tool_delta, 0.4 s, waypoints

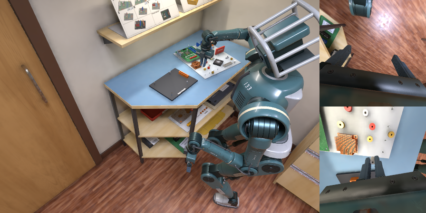R 287 814 1158, 0 100 1, 79 0 -61, 12. L 158 1027 541, 0 100 0, -31 0 -95, 110. Base. Camera 1697, -1 73 68, 100 2 0

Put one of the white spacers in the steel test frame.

R383491498501499447495
